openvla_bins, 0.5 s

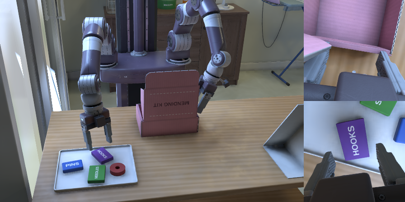R -191 152 1215, 9 94 34, -80 28 -53, 70. L 188 18 1431, -41 84 36, -17 -45 88, 80. Base. Camera 1514, 1 -89 -46

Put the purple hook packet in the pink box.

133 156 133 128 127 129 181 128 128 128 128 128 128 218 128 128 128
